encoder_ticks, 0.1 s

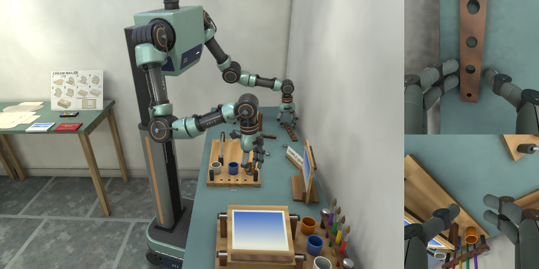R joints 9 19 107 21 -108 -66, 472 -320 192, 11 1 -99, 31 95 4, 29, tips 0 -24 146, 12 23 146, -12 23 146. L joints 22 17 57 15 -75 11, 532 394 21, 8 3 -100, -94 -34 -8, 33, tips 0 26 146, 12 -25 146, -12 -25 147. Torso joints 865. Base. Camera 617 -1106 767, -34 81 -48, 93 36 -6
2148,2265,3264,2283,815,1296,29,0,-24,146,12,23,146,-12,23,146,2296,2240,2693,2220,1196,2169,33,0,26,146,12,-25,146,-12,-25,147,865,0,0,2048

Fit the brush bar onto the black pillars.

2149,2264,3263,2282,814,1295,29,0,-24,145,12,23,146,-12,23,146,2301,2238,2675,2218,1208,2166,33,0,26,146,12,-25,147,-12,-25,147,865,0,0,2048
